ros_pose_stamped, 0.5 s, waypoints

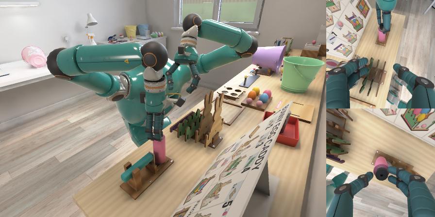R 494 -247 917, 0 0 -100, 69 -72 0, 32, tips 0 -25 146, 12 23 147, -12 24 147. L 406 -91 997, 28 -43 -86, -86 -51 -2, 56, tips 0 37 145, 12 -36 146, -12 -35 147. Base. Camera 883 -472 1261, -73 46 -50, 55 84 -3
right_pose: {position: {x: 0.4944, y: -0.2473, z: 0.9170}, orientation: {x: -0.928, y: -0.372, z: -0.002, w: 0.001}}
right_gripper: {position: 0.0316}
right_thumb: {thumb_x: 0.0000, thumb_y: -0.0250, thumb_z: 0.1459}
right_index: {index_x: 0.0115, index_y: 0.0234, index_z: 0.1468}
right_middle: {middle_x: -0.0115, middle_y: 0.0240, middle_z: 0.1468}
left_pose: {position: {x: 0.4062, y: -0.0915, z: 0.9966}, orientation: {x: 0.836, y: -0.481, z: 0.236, w: 0.121}}
left_gripper: {position: 0.0556}
left_thumb: {thumb_x: 0.0000, thumb_y: 0.0371, thumb_z: 0.1454}
left_index: {index_x: 0.0115, index_y: -0.0359, index_z: 0.1463}
left_middle: {middle_x: -0.0115, middle_y: -0.0354, middle_z: 0.1465}
base: {forward: 0.0000, left: 0.0000, turn_left: 0.000}

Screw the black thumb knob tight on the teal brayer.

right_pose: {position: {x: 0.4941, y: -0.2487, z: 0.9174}, orientation: {x: -0.619, y: -0.785, z: -0.003, w: 0.001}}
right_gripper: {position: 0.0320}
right_index: {index_x: 0.0115, index_y: 0.0244, index_z: 0.1467}
right_middle: {middle_x: -0.0115, middle_y: 0.0237, middle_z: 0.1468}
left_pose: {position: {x: 0.4063, y: -0.0915, z: 0.9965}, orientation: {x: 0.838, y: -0.481, z: 0.231, w: 0.117}}
left_gripper: {position: 0.0559}
left_thumb: {thumb_x: 0.0000, thumb_y: 0.0374, thumb_z: 0.1454}
left_index: {index_x: 0.0115, index_y: -0.0357, index_z: 0.1464}
base: {forward: 0.0006, left: 0.0000, turn_left: 0.000}
